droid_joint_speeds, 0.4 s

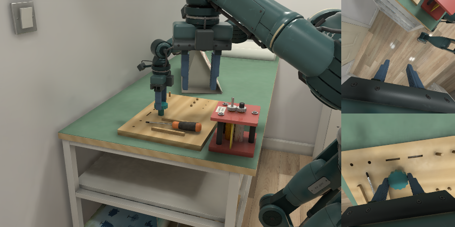R joints 91 14 -106 49 -79 79 38, 611 -137 864, 0 0 -100, -8 -100 0, 50. L joints 109 63 -80 98 -76 115 -37, 420 343 1107, 0 -1 -100, -97 -25 0, 46. Torso joints 354. Base. Camera 351 989 1310, 18 -90 -39, -98 -20 1

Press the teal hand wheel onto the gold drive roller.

[0.16, 0.10, 0.03, 0.28, 0.02, 0.09, 0.17, 0.63, 0.00, 0.00, 0.00, 0.00, 0.00, 0.00, 0.00, 0.58, 0.000, 0.000, 0.000, 0.000]
